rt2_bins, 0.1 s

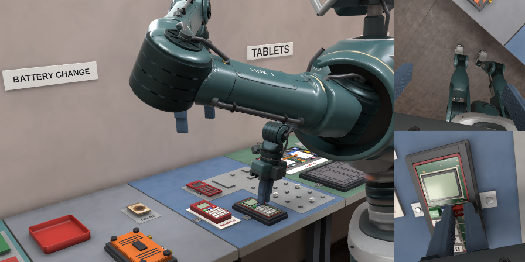R 329 -222 863, 13 11 -98, -43 -89 -16, 13. L 327 202 1211, -1 0 -100, 0 -100 0, 110. Base. Camera -45 920 1401, 45 -86 -26, -89 -45 -4

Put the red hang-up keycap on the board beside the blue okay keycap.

0 128 128 127 128 128 128 232 128 128 128 128 128 128 0 128 128 128
